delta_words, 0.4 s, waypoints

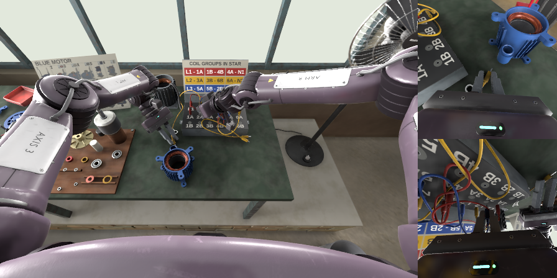R -31 500 501, -49 70 52, -73 -1 -68, 9. L -145 573 399, 54 69 -47, -66 0 -75, 16. Base. Head 2 55. Camera 589, 0 82 57, 100 0 0

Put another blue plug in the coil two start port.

R near 1 tipaway 0 close 9 L left 2 up 2 tipnear 2 tipright 2 close 1 B500500500 E500500
